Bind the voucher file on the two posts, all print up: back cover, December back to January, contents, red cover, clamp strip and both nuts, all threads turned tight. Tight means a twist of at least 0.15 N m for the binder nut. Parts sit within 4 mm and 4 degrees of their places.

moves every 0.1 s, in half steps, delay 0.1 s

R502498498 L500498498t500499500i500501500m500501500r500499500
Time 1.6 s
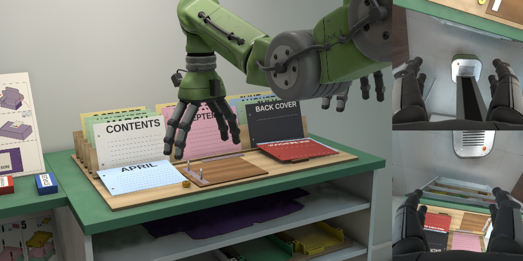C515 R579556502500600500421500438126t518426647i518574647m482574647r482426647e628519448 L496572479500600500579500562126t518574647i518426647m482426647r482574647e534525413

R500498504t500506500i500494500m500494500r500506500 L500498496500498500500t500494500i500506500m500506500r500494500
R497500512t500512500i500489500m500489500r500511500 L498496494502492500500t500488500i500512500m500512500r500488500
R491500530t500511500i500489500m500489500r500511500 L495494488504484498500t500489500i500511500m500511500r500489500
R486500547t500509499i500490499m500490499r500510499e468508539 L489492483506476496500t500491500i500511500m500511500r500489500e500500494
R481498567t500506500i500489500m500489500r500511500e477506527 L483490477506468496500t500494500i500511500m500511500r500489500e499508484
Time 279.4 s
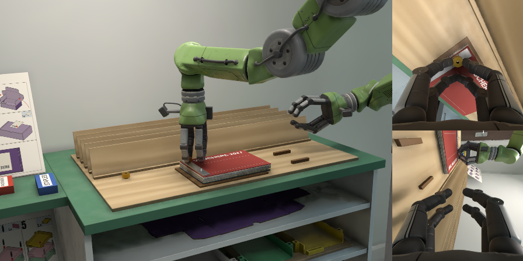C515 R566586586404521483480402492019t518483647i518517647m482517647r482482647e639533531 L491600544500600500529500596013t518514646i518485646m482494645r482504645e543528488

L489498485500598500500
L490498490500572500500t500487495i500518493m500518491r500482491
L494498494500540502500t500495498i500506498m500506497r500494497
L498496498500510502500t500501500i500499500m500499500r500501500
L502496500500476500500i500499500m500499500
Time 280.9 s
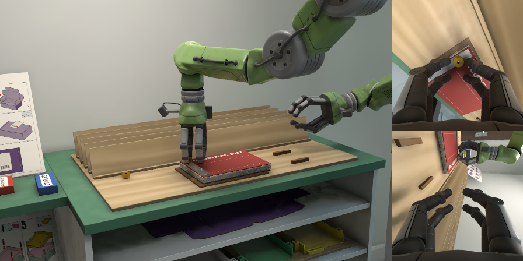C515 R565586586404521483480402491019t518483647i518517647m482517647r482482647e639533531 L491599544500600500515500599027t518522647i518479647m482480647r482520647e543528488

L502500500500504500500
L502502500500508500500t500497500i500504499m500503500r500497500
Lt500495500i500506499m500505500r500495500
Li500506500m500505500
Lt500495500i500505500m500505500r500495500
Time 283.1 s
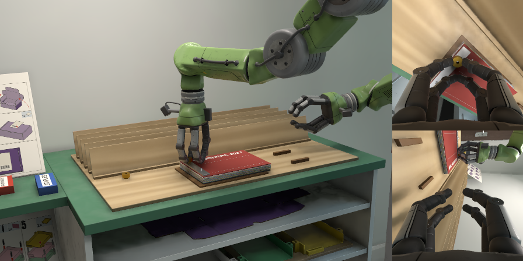C515 R565586586404521483480402492019t518483647i518517647m482517647r482482647e639533531 L491600543500600500542500591012t519514646i518485646m482496645r482505645e543528487

L491496488500586500500t500474486i500536479m500533476r500466476
L494496492500556500500t500491496i500514495m500513494r500487494
L496494498t500501500i500500501m500500501r500501500
L500494498500504502500t500501500i500499500m500499500
Lt500501499i500499499m500499499r500501499
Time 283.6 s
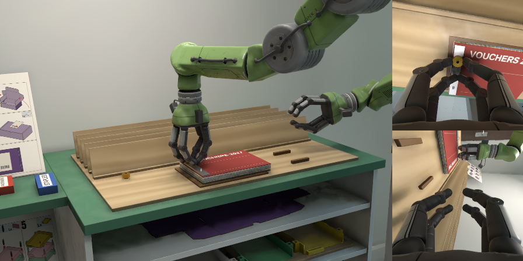C515 R565586586404521483480402491019t518483647i518517647m482517647r482482647e639533531 L489600541500600500584500554016t519516647i518484647m482494646r482507646e543525487

L502498498t500501499i500498499m500498499r500501499
Lt500505500i500495500m500493500r500506500
Lt499507500i500493500m500488500r500512500
Lt499505500i500496500m500489501r500512501
L502500500500496500500t499500500i500499500m500492501
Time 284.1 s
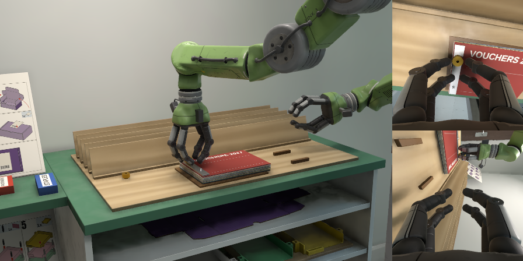C515 R565586586404521483480402491019t518483647i518517647m482517647r482482647e639533531 L489599541499600500584501554028t518522646i518478646m482485646r482515646e543525487

L504500500500476500500i500502501
L508498504500448500500t500498500i500502500
L510498508500414500500
L509498512500390500500
L509500516500376500500
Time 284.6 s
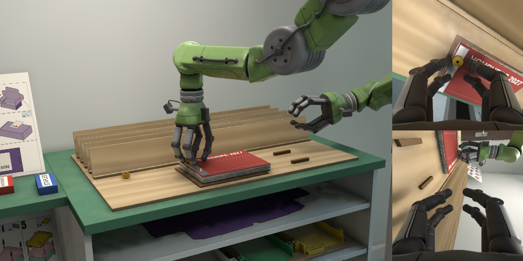C515 R565586586404521483480402491019t518483647i518517647m482517647r482482647e639533531 L490599542500600499553501585026t518521646i518479646m482480647r482520646e543526487

L505498518502378500500
L501498514502398500500
L500498510500424500500
L500498504500458500500
hold
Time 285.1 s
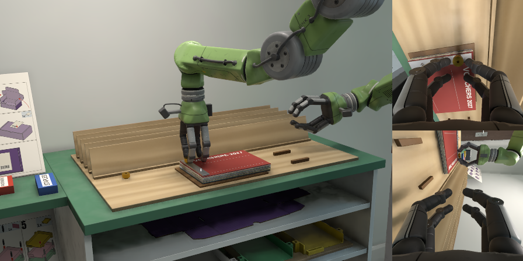C515 R565586586404521483480402491019t518483647i518517647m482517647r482482647e639533531 L491599546500600500469500595026t518521646i518479646m482480647r482520646e542529489

hold
hold
L500500500500496500500
L500502500500492500500
L500502502500492500500
L500500500500492500500t500498500i500502500m500503500r500498500
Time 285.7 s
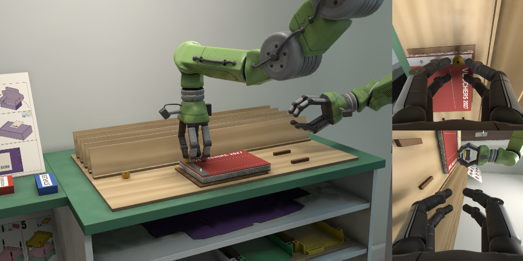C515 R565586586404521483480402491019t518483647i518517647m482517647r482482647e639533531 L491600546500600500464500593026t518521646i518479646m482480647r482520646e542529489

Lt500496500i500504500m500505500r500496500
Lm500505500r500496500
Lt500496500i500504500m500505500r500496500
Lt500496500i500504500m500505500r500496500
Lt500501500i500499500m500505500r500496500
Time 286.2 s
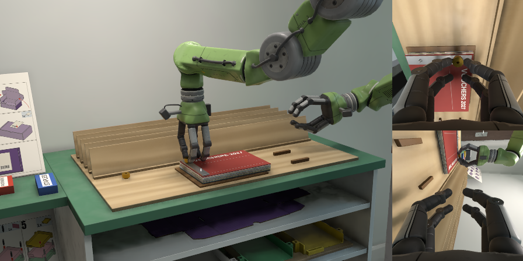C515 R565586586404521483480402491019t518483647i518517647m482517647r482482647e639533531 L491600547500600500461500592019t518517646i518483646m482485647r482517646e542530490

Li500499500m500505500r500496500
Lm500505500r500496500
Lm500505500r500496500
Lm500505500r500496500
Lm500504500r500495500
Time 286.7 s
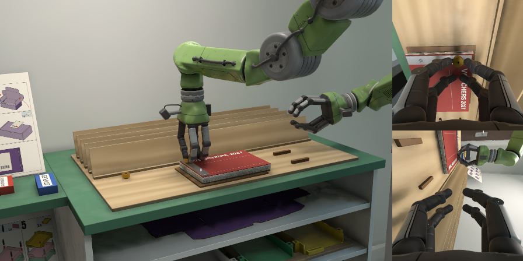C515 R565586586404521483480402491019t518483647i518517647m482517647r482482647e639533531 L491600547500600500461500592020t518518646i518482647m482491647r482511646e542530490

Lr500495500
Li500501500r500497500
Lt500493497i500511496m500512494r500490495
Lt500498500i500502500m500502499r500497499
Li500502499m500505498r500496498
Lt500493498i500512496m500514493r500486494
Lt500486494i500522490m500524487r500477488
Lt500483492i500526488m500527484r500473485
